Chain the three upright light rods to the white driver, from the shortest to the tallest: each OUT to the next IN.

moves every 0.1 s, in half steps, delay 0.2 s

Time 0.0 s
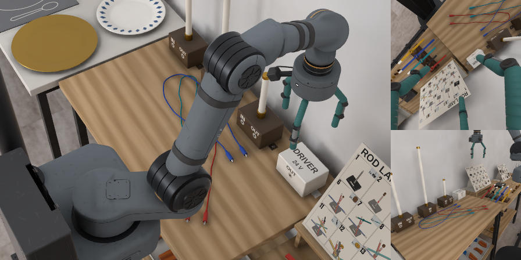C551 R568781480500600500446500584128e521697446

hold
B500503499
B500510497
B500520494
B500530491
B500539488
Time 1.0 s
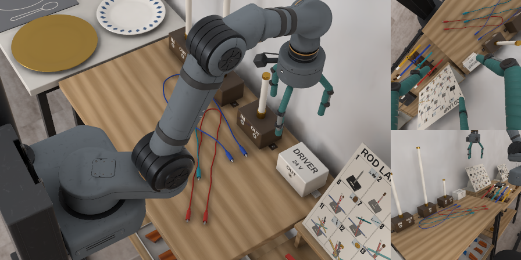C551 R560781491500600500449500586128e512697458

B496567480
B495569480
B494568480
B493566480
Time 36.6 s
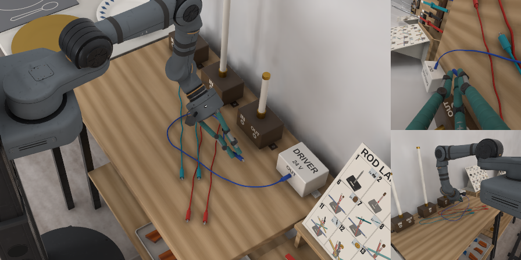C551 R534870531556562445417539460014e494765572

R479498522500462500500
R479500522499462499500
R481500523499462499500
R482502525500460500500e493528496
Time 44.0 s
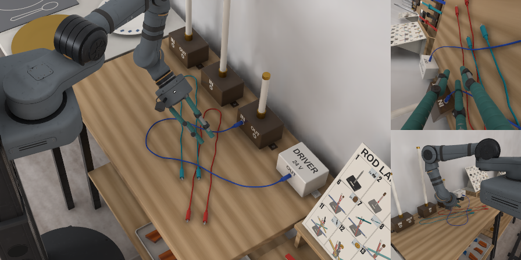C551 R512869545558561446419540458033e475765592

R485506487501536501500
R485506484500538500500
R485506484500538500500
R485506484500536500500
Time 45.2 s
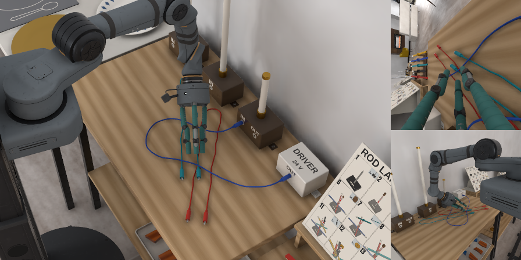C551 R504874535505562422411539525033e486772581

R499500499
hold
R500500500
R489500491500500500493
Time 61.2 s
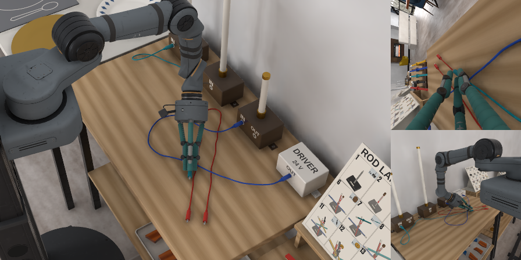C551 R499878521497562422415539535015e491774573

hold
R500500500
hold
hold
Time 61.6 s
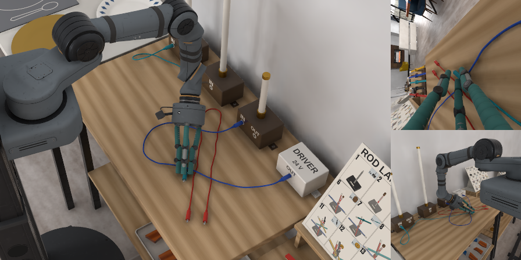C551 R496880520493561421416539538026e491776572

hold
hold
hold
R503502503500502500500
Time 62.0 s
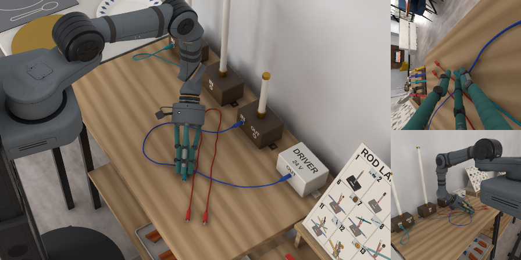C551 R496879520493561421416539538026e491776572

R504504507500504500500
R503504506
R503506503
hold
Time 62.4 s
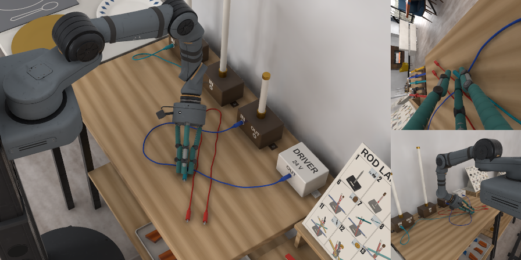C551 R496880520492561421417539539026e491776572

hold
R501506501501500499490
R501506501501500499490
R501506501501500499490
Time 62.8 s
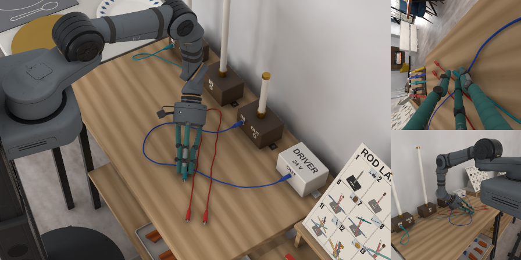C551 R496880520491561421417539539026e491777572

R504504502501500499478
hold
hold
hold
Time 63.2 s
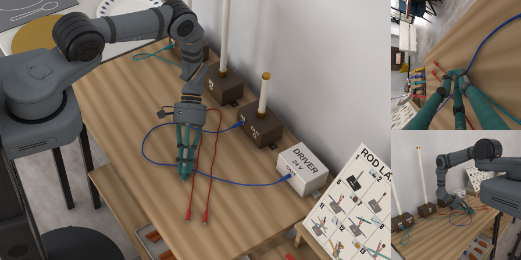C551 R496880521491561421417539540016e491777572

hold
hold
hold
R500480500500490500500
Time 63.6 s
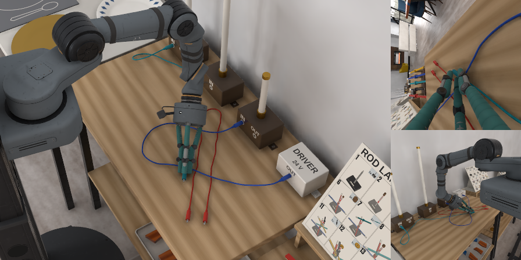C551 R496880521491561422417539540015e491777572

R500462500500480500500
R497456503500472500500
R500462503497466500500
R505468506497464500500
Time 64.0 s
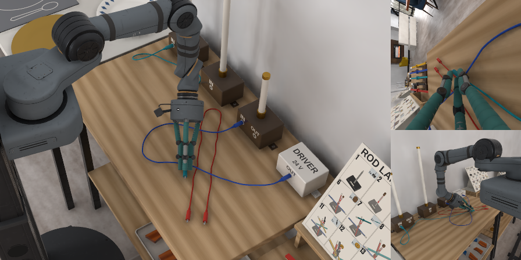C551 R496875521499562421414539532015e490772574

R510470507499464501500
R514472509500462500500
R517476509499462499500
R521480511497462500500
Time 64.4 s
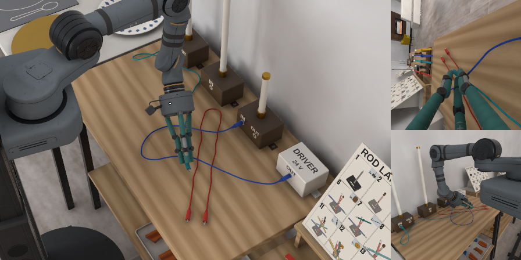C551 R498868522520562424408539507015e486764581

R524484514499464501500
R525486512500464500500
R525488512499462499500
R525492512499462499500
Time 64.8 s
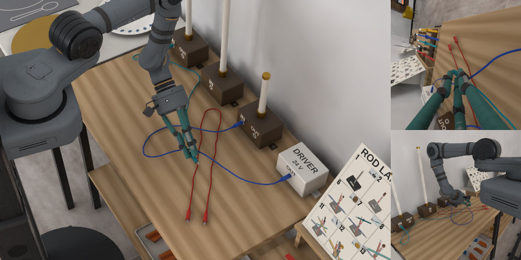C551 R502864525541562433410539481015e483761585

R527494511499462499500
R528496512500462500500
R528498512500464500500e510520490
R528500512499464499500e510530488
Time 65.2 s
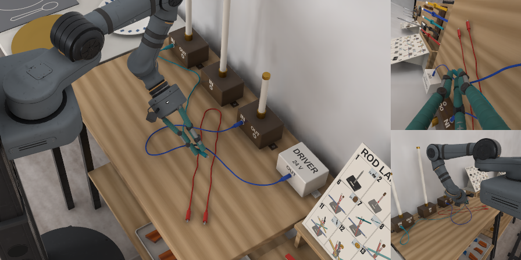C551 R507863528556561445417539460015e483763585

R529502511499462499500e518532478
R529506511500462500500
R528508509500462500500
R528510509499462499500
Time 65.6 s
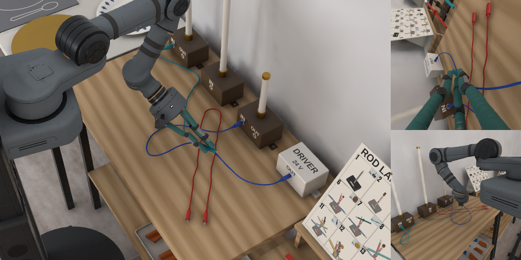C551 R514863531571562465434539436015e486768582

R528512512499462499500
R528514512501462499500
R528514509501462499500
R529512508500462500500
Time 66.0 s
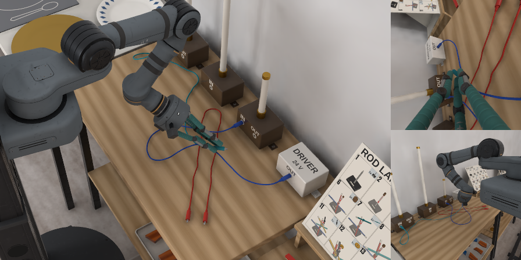C551 R520865534577562485454539420015e493775571

R529514511500462500500
R531514512500462500500
R531512510500462500500
R531510510500460500500
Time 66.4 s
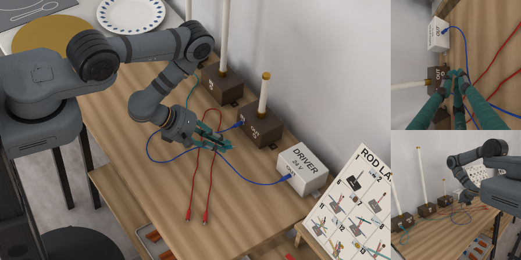C551 R525868536579562505474539412015e502780553

R529510511500460500500
R531510512501460501500
R532510514500462503500
R525506512499472501500
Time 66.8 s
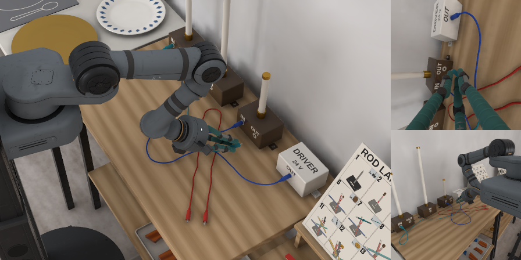C551 R531871538575561526500539408015e510779531

R518504511499482501500
R512502508500490500500
R507502504
hold
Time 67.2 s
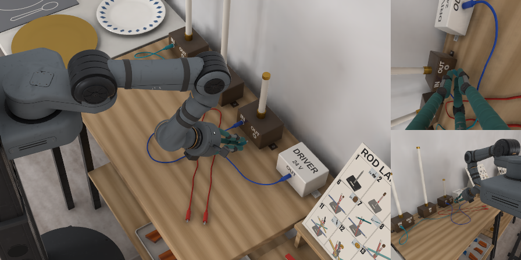C551 R537872541567561542520539410015e512774517

R503500500
hold
hold
R507500510499502501500
